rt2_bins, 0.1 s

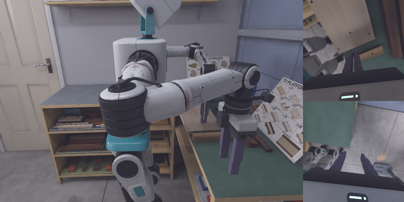R 299 -420 172, 0 0 -100, 2 -100 0, 60. L 352 8 90, 0 1 -100, 97 -23 0, 6. Base. Camera 71 -866 542, 1 93 -36, 100 -2 -2

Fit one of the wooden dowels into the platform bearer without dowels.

0 128 128 128 128 128 128 136 127 117 126 128 128 128 255 128 128 128
